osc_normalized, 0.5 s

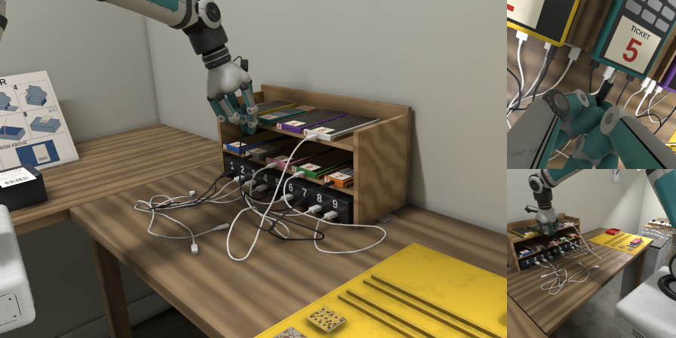R 662 147 170, 26 -17 -95, -34 -94 7, 6, tips 0 -6 145, -21 7 91, 7 10 148, 15 3 115, 9 -7 117. Base. Camera 165 -793 459, 45 83 -34, 86 -50 -7

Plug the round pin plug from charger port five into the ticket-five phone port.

[0.001, -0.008, 0.008, 0.226, 0.043, 0.049, 1.00, 0.000, -0.007, 0.001, 0.000, 0.000, 0.000, 0.000, 0.000, 0.000, 0.000, 0.000, 0.000, 0.000, 0.000, 0.000, 0.000, 0.000, 0.000]
